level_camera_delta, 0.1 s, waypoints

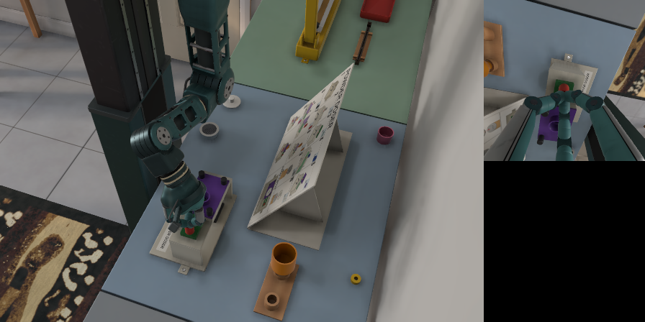R -124 1008 620, 0 100 -1, -80 1 60, 0, tips 0 -6 153, 6 3 153, -7 4 153. Base. Camera 1159, 0 78 62, 100 0 0

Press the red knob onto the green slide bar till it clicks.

R501517501501498500557t500539466i456474446m543475448 B501500500
